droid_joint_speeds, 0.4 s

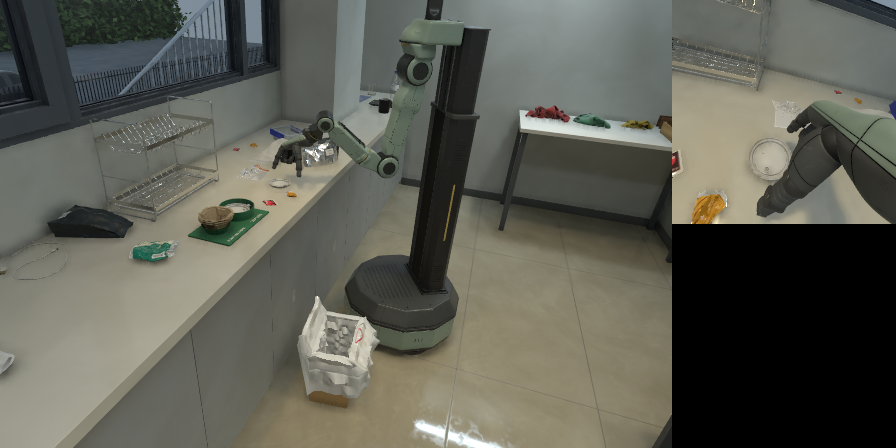R joints -6 6 126 -17 -94 51, 594 16 878, 24 24 -94, 70 -71 0, 82, tips 20 -13 147, 20 125 148, 8 52 90, -14 49 79. Torso joints 574. Base. Camera 712 1739 1534, -17 -87 -47, -98 17 4

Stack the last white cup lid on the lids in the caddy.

[0.02, -0.01, -0.31, 0.00, 0.33, 0.07, 0.29, 0.000, 0.000, 0.000, 0.000, 0.000, 0.000, 0.000, 0.000, 0.000, 0.000, 0.000, 0.000, 0.000, 0.000, 0.000, 0.000]
